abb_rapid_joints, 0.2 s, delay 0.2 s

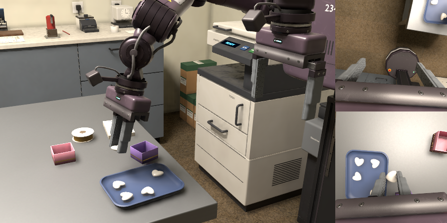R joints 105 3 -120 55 -63 17 136, 674 -46 77, 26 3 -96, 16 -99 1, 23. L joints 147 36 -132 105 -76 41 148, 467 213 228, 0 0 -100, 0 -100 0, 110. Torso joints 692. Camera 927 638 444, -45 -81 -37, -88 48 0
T_ROB_R: MoveAbsJ [105.1,3.3,-119.6,54.8,-63.0,17.2,136.5], vmax, fine, tool0;
T_ROB_R: g_MoveTo 23.4;
T_ROB_L: MoveAbsJ [146.5,35.6,-132.2,105.2,-75.6,40.6,147.9], vmax, fine, tool0;
T_ROB_L: g_MoveTo 110.0;
Set_torso [692.3];

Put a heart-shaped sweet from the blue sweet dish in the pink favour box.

T_ROB_R: MoveAbsJ [102.8,8.4,-123.1,47.1,-57.7,15.5,134.7], vmax, fine, tool0;
T_ROB_R: g_MoveTo 17.9;
T_ROB_L: MoveAbsJ [146.7,35.7,-132.2,105.2,-75.7,40.7,147.8], vmax, fine, tool0;
Set_torso [691.5];
